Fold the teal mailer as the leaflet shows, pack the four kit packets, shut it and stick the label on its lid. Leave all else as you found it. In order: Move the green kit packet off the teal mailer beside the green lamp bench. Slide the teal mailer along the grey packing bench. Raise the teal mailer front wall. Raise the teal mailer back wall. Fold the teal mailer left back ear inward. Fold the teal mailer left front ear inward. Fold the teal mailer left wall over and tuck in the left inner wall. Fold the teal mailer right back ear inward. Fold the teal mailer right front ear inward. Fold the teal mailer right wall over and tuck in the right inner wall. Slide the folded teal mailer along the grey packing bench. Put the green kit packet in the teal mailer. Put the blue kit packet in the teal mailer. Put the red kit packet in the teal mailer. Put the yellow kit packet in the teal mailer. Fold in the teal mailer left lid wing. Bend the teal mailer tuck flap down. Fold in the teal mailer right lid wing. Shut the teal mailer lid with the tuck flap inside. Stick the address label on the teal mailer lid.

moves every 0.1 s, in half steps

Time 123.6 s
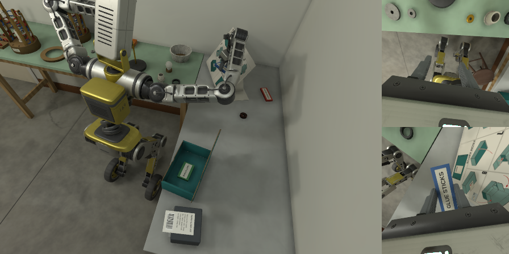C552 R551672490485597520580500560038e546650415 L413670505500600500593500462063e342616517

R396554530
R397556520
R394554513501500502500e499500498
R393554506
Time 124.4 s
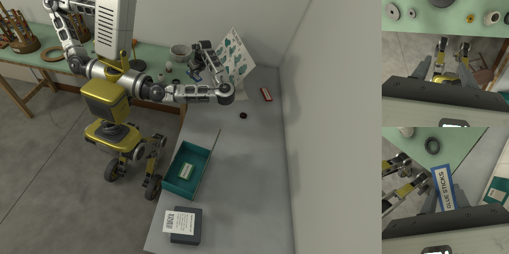C552 R515691495484597520579500562038e546651416 L413670505500600500593500463063e342616517

hold
hold
hold
B500500494
B501500479
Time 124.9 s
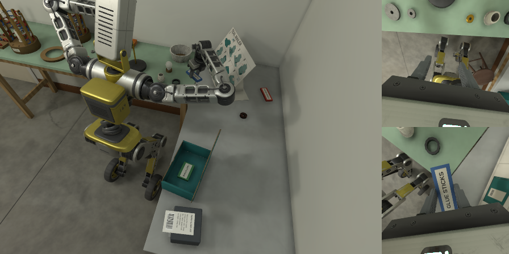C552 R515691494484597521579500561038e546651416 L413670505500600500592500462063e342616518

B502500462
R502500499 B502500450
L502500499 B502500446
B502500452
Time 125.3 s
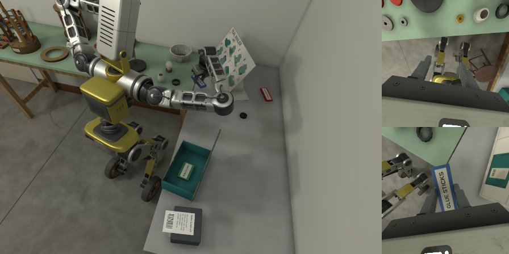C552 R523691481487597523587500550038e542651399 L423670505500600500586500449063e354616528

R500500500 B501500466
B500500484
R498500501 L498500501 B499500496
B498500500
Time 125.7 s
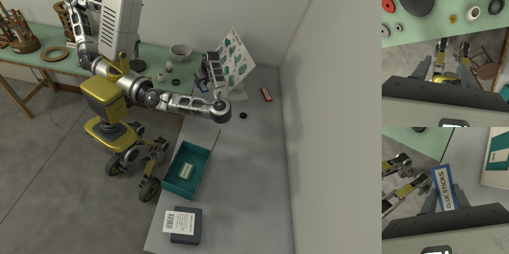C552 R525691474489597524590500544038e539651391 L427670505500600500583500444063e361616532

hold
hold
hold
B499500499
